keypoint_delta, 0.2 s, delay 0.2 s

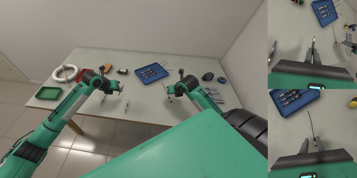R 246 584 457, -5 88 46, 99 0 12, 28. L -86 537 437, 50 79 36, 87 -43 -25, 7. Camera 1463, 0 77 64, 100 0 0

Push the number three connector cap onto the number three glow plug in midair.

R507518488494501494493502500 L531481529541466476560468474
